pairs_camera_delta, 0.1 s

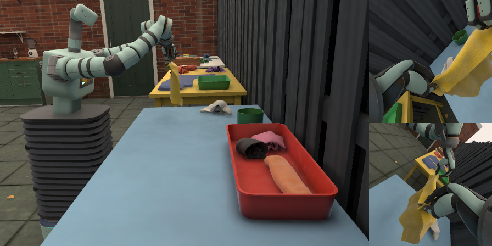R -83 -300 1457, 4 93 37, 14 -37 92, 0, tips 13 36 103, 19 47 104, 4 47 104. L -76 -351 1626, 13 95 29, -99 11 8, 0, tips 12 -35 102, 20 -47 104, 3 -48 104. Base. Camera 425, -4 -96 -29

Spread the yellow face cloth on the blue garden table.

R: position x=+0 y=+0 z=+0 rotation rx=+0.0 ry=+0.2 rz=+0.0 thumb thumb_x=+3 thumb_y=+18 thumb_z=-9 index index_x=-2 index_y=-13 index_z=-6 middle middle_x=+0 middle_y=-6 middle_z=-3 | L: position x=+0 y=-1 z=+0 rotation rx=+0.1 ry=+0.0 rz=+0.0 grip=-1 thumb thumb_x=+4 thumb_y=-18 thumb_z=-9 index index_x=-3 index_y=+13 index_z=-6 middle middle_x=+0 middle_y=+6 middle_z=-3 | base forward=+0 left=+0 turn_left=+0.0
